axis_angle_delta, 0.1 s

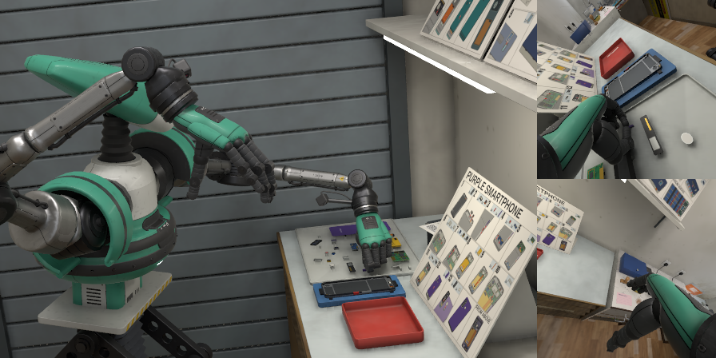R 415 -413 1301, 0 0 -100, 100 0 0, 96, tips 15 -12 123, 21 106 124, 4 106 125, -13 107 122, -28 104 102. L 486 360 857, 1 0 -100, -37 93 0, 0, tips 17 -38 106, 19 -53 107, 7 -44 72, -9 -40 64, -21 -39 58. Base. Camera 797 -1554 1650, -26 93 -27, 96 25 -9

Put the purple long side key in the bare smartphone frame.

right position: 0.0 0.0 0.0
left position: 0.0 0.0 0.9; thumb: 0.1 -0.5 -0.2; index: 0.1 0.5 -0.2; middle: 0.0 0.0 -0.3; ring: 0.0 0.0 -0.3; little: 0.1 0.0 -0.2
